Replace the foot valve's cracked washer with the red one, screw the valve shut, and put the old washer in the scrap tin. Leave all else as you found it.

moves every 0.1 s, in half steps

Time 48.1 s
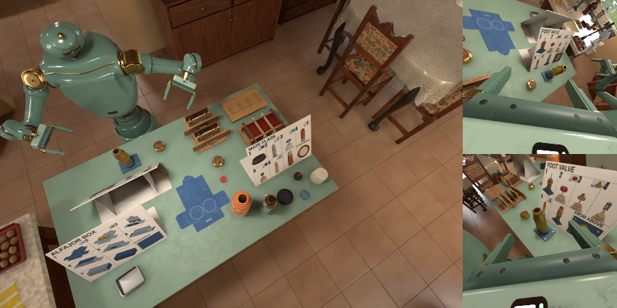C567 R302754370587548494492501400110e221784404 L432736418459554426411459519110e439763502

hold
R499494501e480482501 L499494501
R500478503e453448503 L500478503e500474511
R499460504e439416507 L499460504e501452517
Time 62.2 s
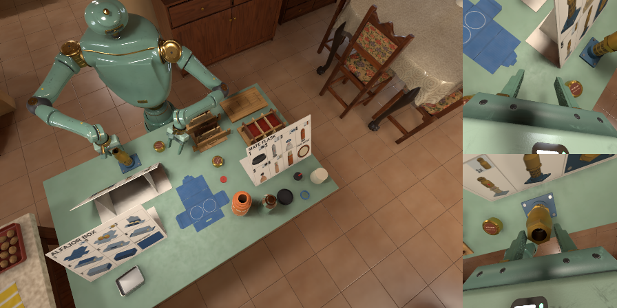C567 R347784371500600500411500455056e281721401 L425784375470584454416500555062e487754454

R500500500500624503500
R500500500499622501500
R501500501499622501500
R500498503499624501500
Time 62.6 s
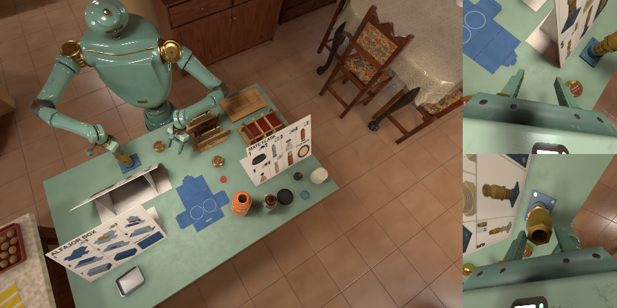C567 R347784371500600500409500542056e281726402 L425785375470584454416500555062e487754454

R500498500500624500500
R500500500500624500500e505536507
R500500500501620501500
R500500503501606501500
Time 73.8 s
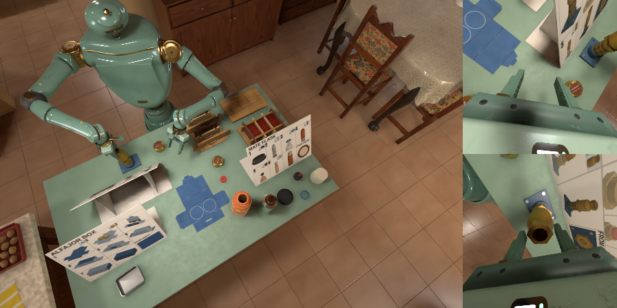C567 R347783371499600500524500403056e283710400 L425785375470584454416500555062e487754454

R499498501499624501500
R499500501500624500500
R500500500500622500500
R501500501499622501500
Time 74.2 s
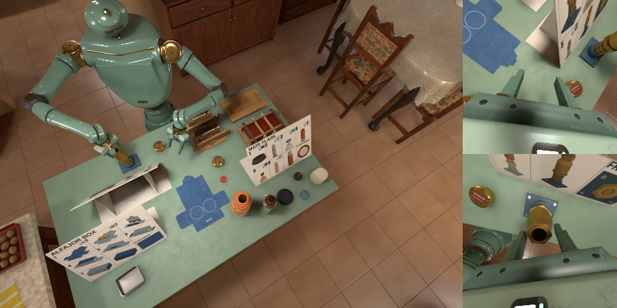C567 R347783371500600500439500421056e282714401 L425785375470584454416500555062e487754454

R501498501499622501500
R499498501500622503500e494530503
R500498500500624503500
R500500500499624501500
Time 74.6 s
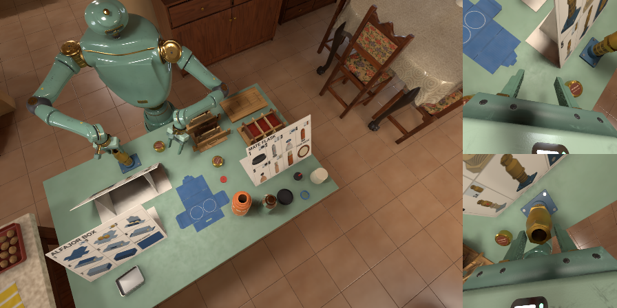C567 R347783371500600500400500499056e281719401 L425785375470584454416500555062e487754454

R500500500499624501500
R499500501500622500500
R500500503500622500500
R500500503500622503500
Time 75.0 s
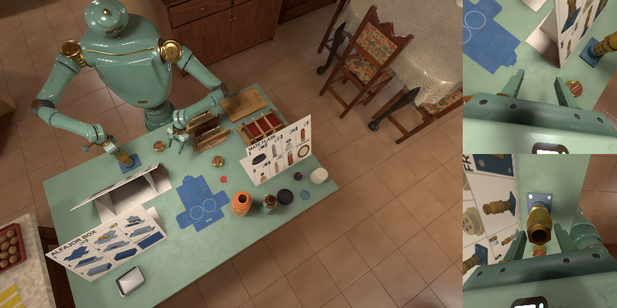C567 R347783371500600500436500577056e281725402 L425785375470584454416500555062e487754454

R501500501500624503500
R500500500499620501500
R500500500500606500500
R499498501500588500500
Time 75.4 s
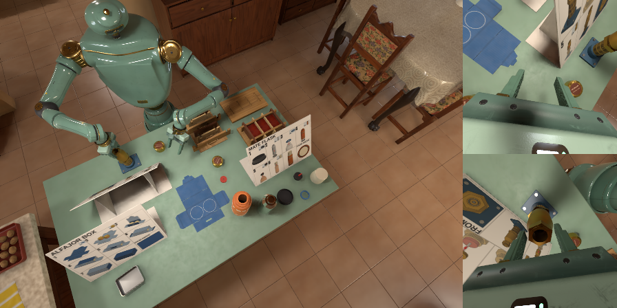C567 R347783371500600500505500600056e281730403 L425785375470584454416500555062e487754454

R500498500500560500500
R500498500500536500460
R501500501501516501460
R500500503500506500460
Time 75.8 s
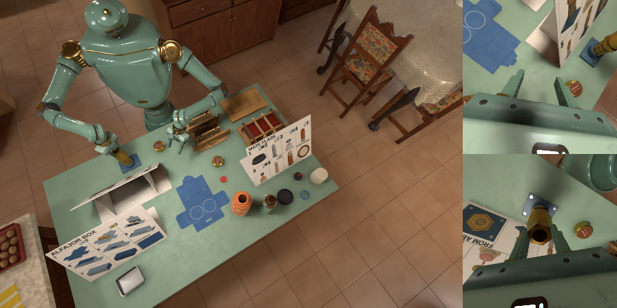C567 R347783371500600500535500594042e282733403 L425784375470584454416500555062e487754454

R500500500500500500490
R500500500500492500490
R500500500500456500490
R500498500500416500500
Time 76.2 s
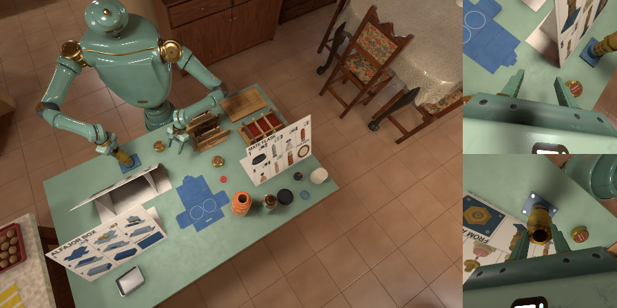C567 R347783371500600500516500599042e282732403 L425785375470584454416500555062e487754454

R500498500500390500500
R500498500501382499500
R499498501501378499500
R499498501501378499500
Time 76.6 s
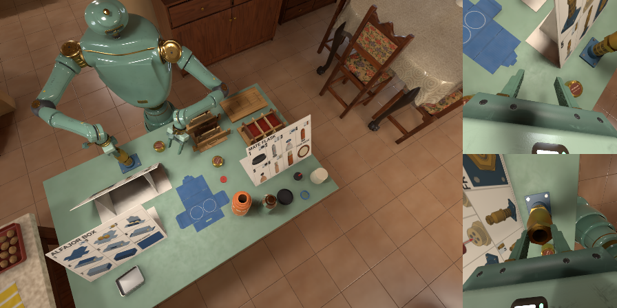C567 R347783371500600500435500576042e281725402 L425785375470584454416500555062e487754454

R500498503501376499500
R500498503501376499500
R499498504501376499500
R499498504500378497500
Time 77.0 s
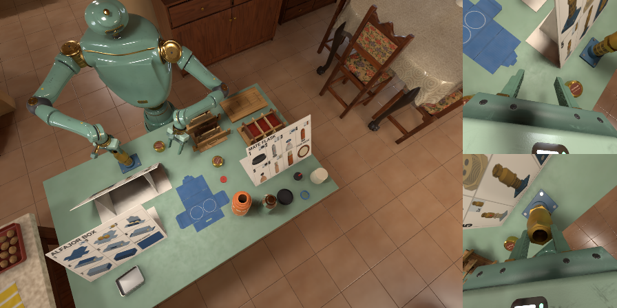C567 R347783371499600500400499497042e282719401 L425785375470584454416500555062e487754454

R497498503500376497500
R497498503501376499500
R497498503501376499500
R496498504501378499500
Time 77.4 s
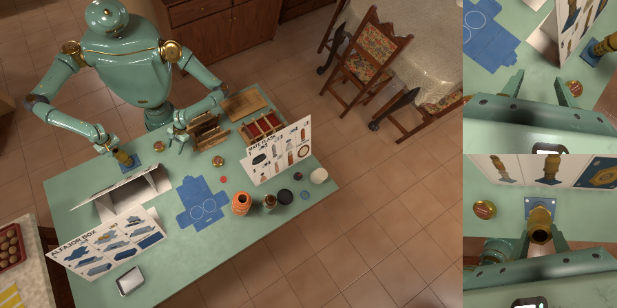C567 R347783371500600499440499420042e282714401 L426785375470584454416500555062e487754454

R496498504501378499500
R494498503501376499500
R494498503501376499500
R496498502501376499500
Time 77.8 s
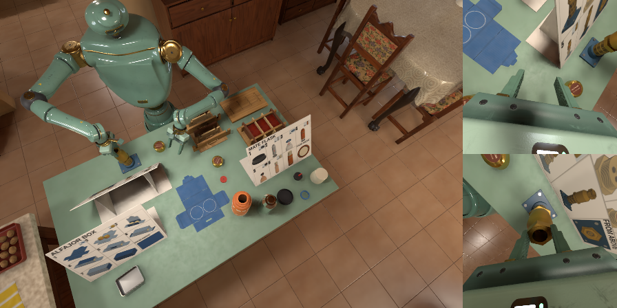C567 R347783371500600499514499401042e283710401 L426785375470584454416500555062e487754454

R496498502501376499500
R494498500501376499500
R494496500500378500500
R494494500500380500500
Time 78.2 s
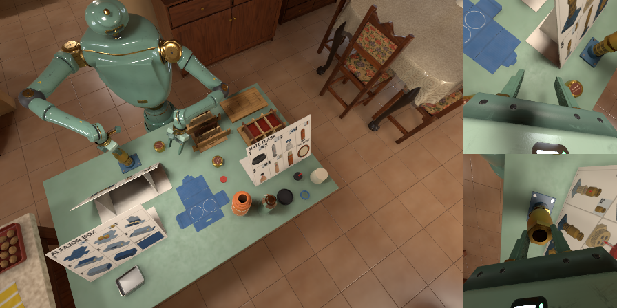C567 R347783371500600500591500459042e284706401 L426785375470584454416500555062e487754454

R496492499500386500500
R497492500500400500500
R497492500500438500500
R497492500500476500500
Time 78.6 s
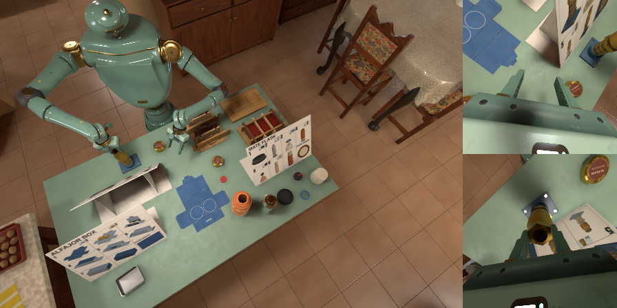C567 R347783371500600500599500515042e285704401 L425785375470584454416500555062e487754454

hold
hold
R497496500500502500514
R497500500500508500500
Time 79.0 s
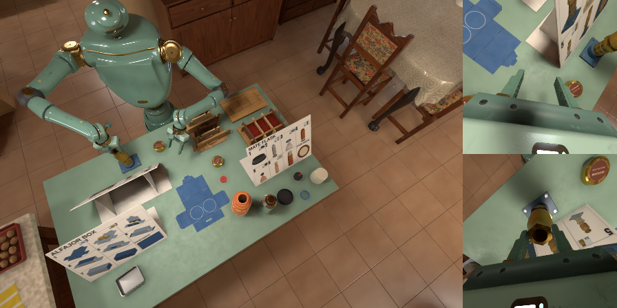C567 R347783371500600500599500516056e285704401 L425784375470584454416500555062e487754454

R497500500500542500500
R500502500500580500500
R500500500500606500500
R501500501499618501500e496522499
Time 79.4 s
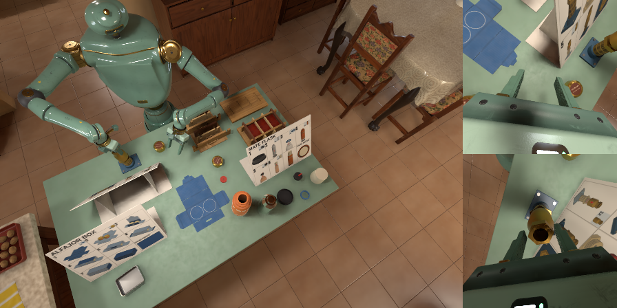C567 R346783371500600500591500458056e284705401 L425785375470584454416500555062e487754454

R500498500500622503500
R500498500500624500500
R500498500499624501500
R500500503499624501500
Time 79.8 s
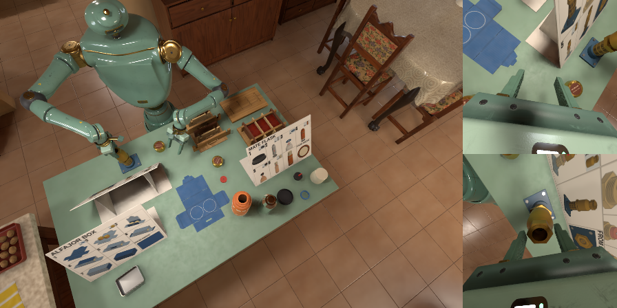C567 R347783371500600500523500403056e283710401 L425785375470584454416500555062e487754454

R500500503499624501500
R499500501500622500500
R500500500500622500500
R500498500499624501500
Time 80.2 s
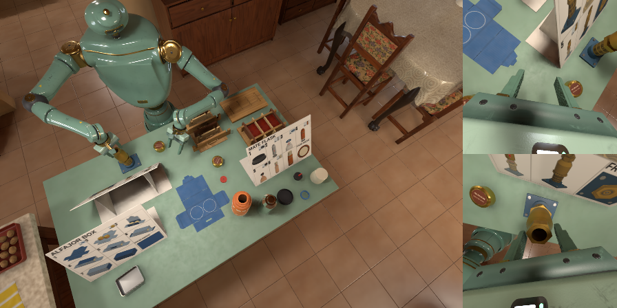C567 R347783371500600500448500414056e282714401 L425785375470584454416500555062e487754454

R500498500500624503500
R499500501500624503500
R499500501499624501500
R501500501499622501500
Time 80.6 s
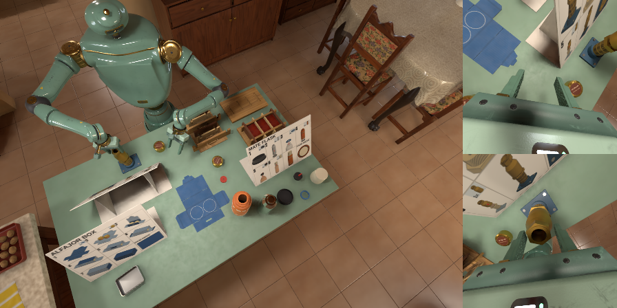C567 R346783371500600500400500499056e281718401 L425785375470584454416500555062e487754454

R501498501500622500500e500534503
R501500501500624500500
R499500501499624501500
R499500501500622503500
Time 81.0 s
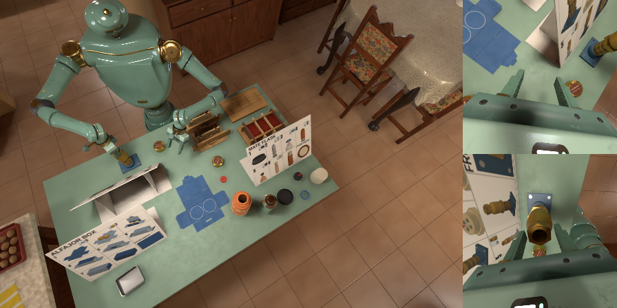C567 R347783371500600500428500570056e281724402 L425785375470584454416500555062e487754454

R500500500501622501500
R500500500500620500500
R500500500499608501500
R499498501500588503500
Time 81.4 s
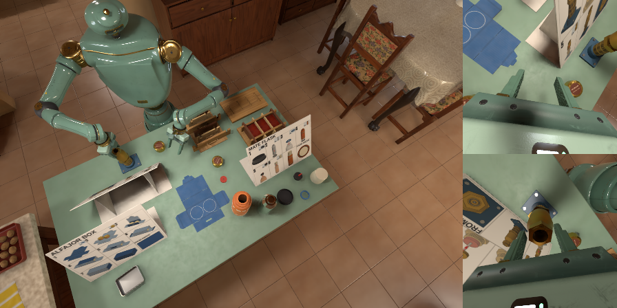C567 R347783371500600500505500600056e281730403 L425785375470584454416500555062e487754454

R501498501501560501500
R501500501500536500460
R500500500500516500460
R499498501500504500460
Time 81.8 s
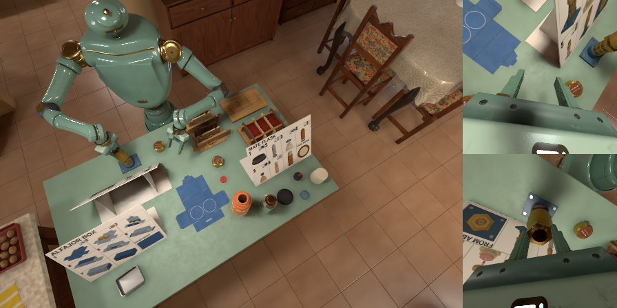C567 R347783371500600500535500594042e282732403 L425785375470584454416500555062e487754454

R499498501500500500490
R499498501500492500490
R499498501500458500490
R499498501500418500500
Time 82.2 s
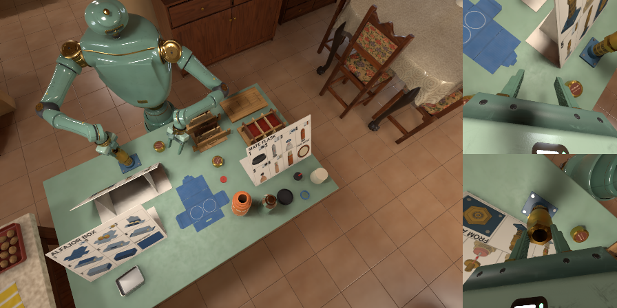C567 R347783371500600500516500599042e282731403 L425785375470584454416500555062e487754454

R499498501500390497500
R499498501500380497500
R499498501501376499500
R499498501500376500500
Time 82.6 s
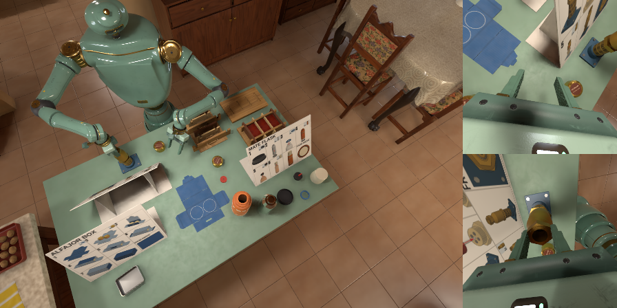C567 R347783371500600500436500577042e281725402 L425785375470584454416500555062e487754454

R499498501500376500500
R499498501500376500500
R497498503501374499500
R497498503501376499500
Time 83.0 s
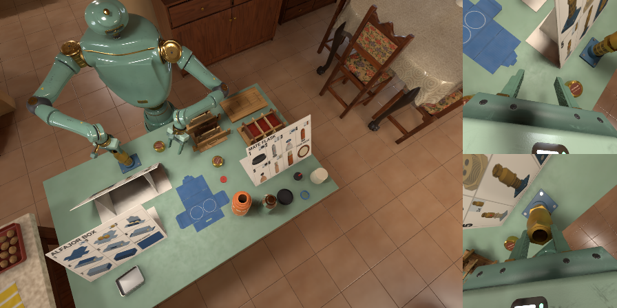C567 R347783371499600500400499498042e282719401 L425785375470584454416500555062e487754454

R497498503500376497500
R497498503500376497500
R497498503501376499500
R497498503501376499500
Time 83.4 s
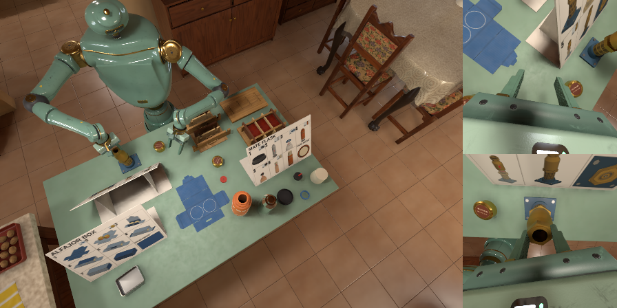C567 R347783371500600499440499420042e282714401 L425785375470584454416500555062e487754454

R497498503501374499500
R496498502501376499500
R496496502501376499500
R496494502501376499500
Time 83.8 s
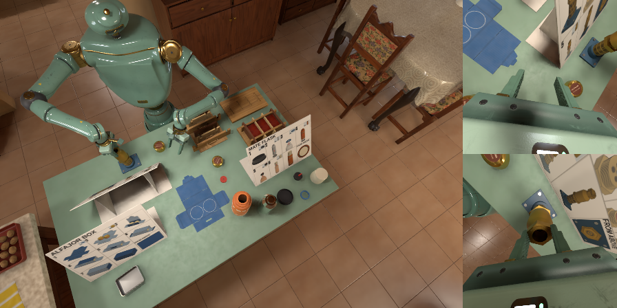C567 R347783371500600499514499401042e283710401 L426785375470584454416500555062e487754454

R496492502501376499500
R496490502501378499500
R496488502501386499500
R496486502500400500500
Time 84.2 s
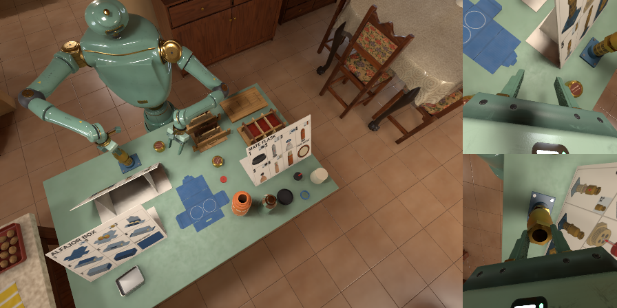C567 R347782371500600500589500454042e284706401 L425785375470584454416500555062e487754454

R497486500500438500500
hold
R500498500500496500500
hold
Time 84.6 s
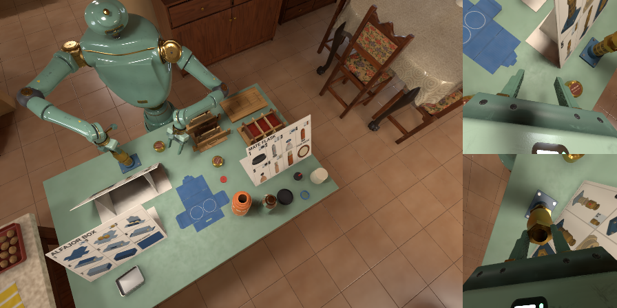C567 R347781371500600500596500472042e284704401 L425785375470584454416500555062e487754454

R500496503
R500492503 L494498503
R500472503 L476496502500504500500
R500448500 L452494499500508500500
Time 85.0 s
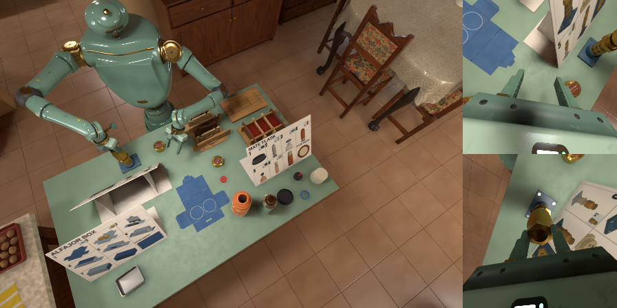C567 R347778371500600500596500472042e284703401 L422784375469584455417500556062e487754453

R500424500 L423492497501512499500
R494418500 L402490497501516499500
R470430494500504500500 L389488496500520500500
R440450485501508501500 L387488496500520500500
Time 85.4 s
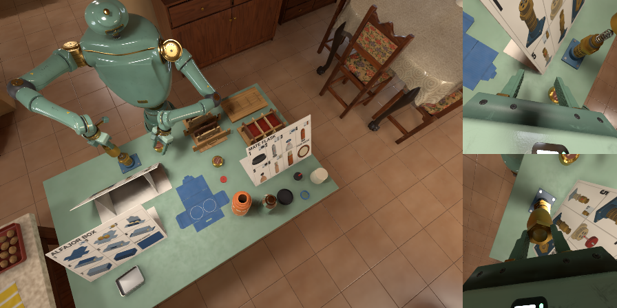C567 R343763370500600500595500470042e281695404 L402783374465584460425500566062e477757442

R411472478501514501500 L387490496500520500500e438490429
R394488473500516500500 L387490496500518500500e441474429
R388494470499516499500 L388488497500518500500e435474435
R387494472500516500500 L388486497499520501500e430472440
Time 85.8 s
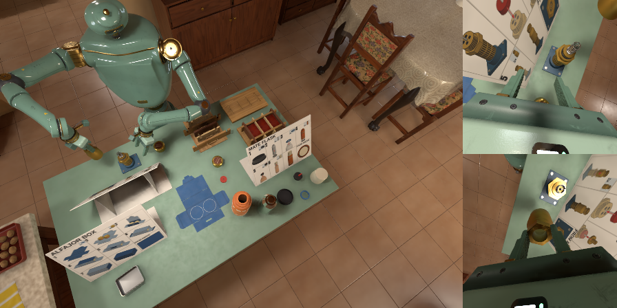C567 R321761364501600500592499460042e268693410 L378781372460585465434500575062e463753427

R391494473499516501500 L388488497499520501500e424478446
R399494474499516501500 L389488496500518503500
R417494478500512500500 L389490496500518503500
R440496485500508500500 L397490497497518503500e421476468
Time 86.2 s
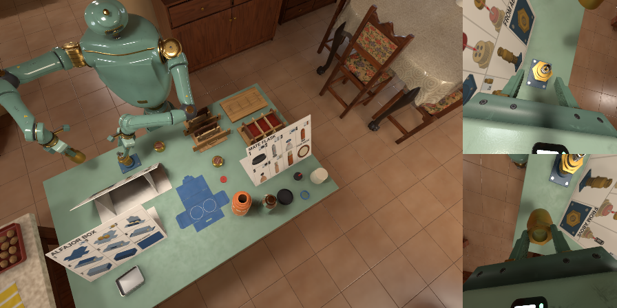C567 R302760359501600500587500451042e258695416 L358779371456585470444500583062e446749417

R470496494 L419500499497514503500e438480478
R492496500500502503500 L446510499499510501500
L475512501
R503496500 L492506500
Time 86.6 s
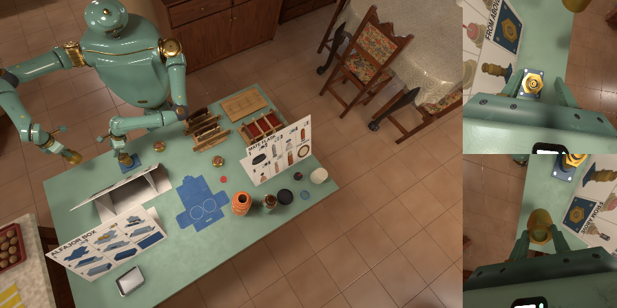C567 R298760358500600500586501450042e257695417 L345781370454584473450500587062e436747414

L500502500500500503500
hold
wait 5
L501498501
hold
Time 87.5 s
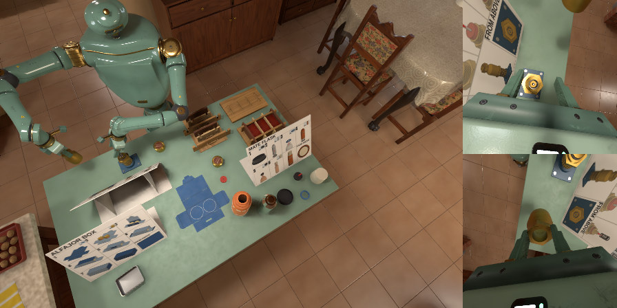C567 R299760358500600500586501450042e258694417 L345781370453584473450500587062e436748414

L501498501
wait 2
L511514497500500500494
L521530495
L517546497
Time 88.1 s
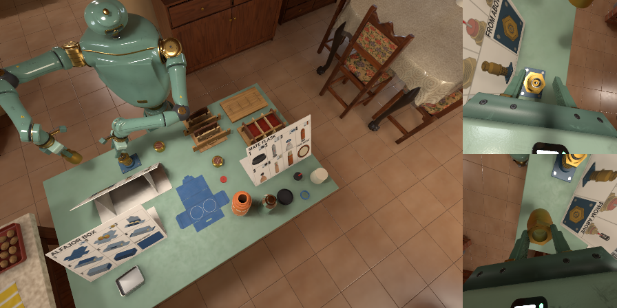C567 R298760358500600500586500450042e258694417 L347784369453584473450500587056e437749415

L506554500
L501552501
L500542503
L500528503
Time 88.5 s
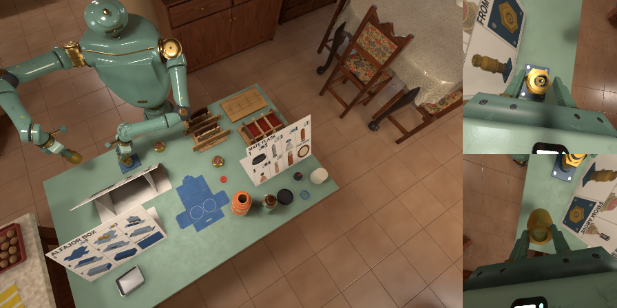C567 R298760358500600500586501450042e258694417 L348795369453584473450500587056e437754418

L499518501
L500510500
L500504503
L500500503
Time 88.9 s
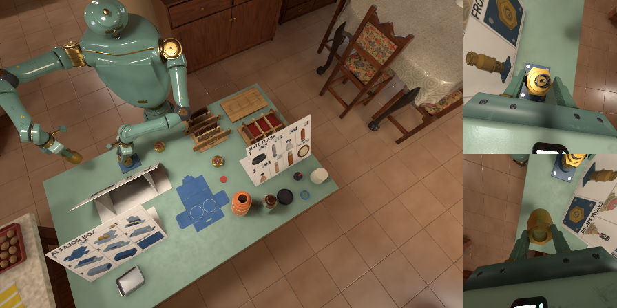C567 R298760358500600500586501450042e258694417 L348797369453584473450500587056e437755419

hold
L500498500500500500480
hold
hold
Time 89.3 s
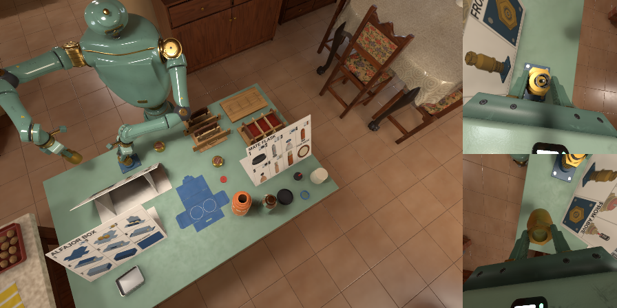C567 R299760358500600500586501450042e258694417 L348797369453584473450500587041e437755418

hold
L501496501
L501482501499500501494
L501464501
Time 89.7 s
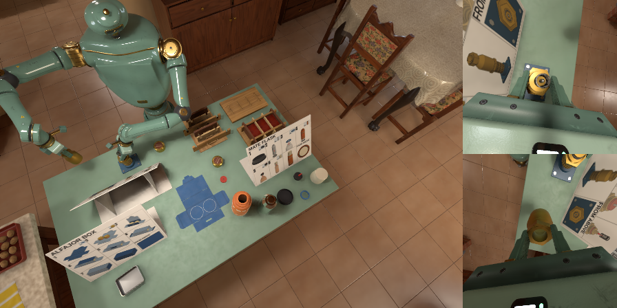C567 R299760358500600500586501450042e258694417 L348796369452584473450500587041e437755418

L501450501
L501444501
L503448500
L501454499
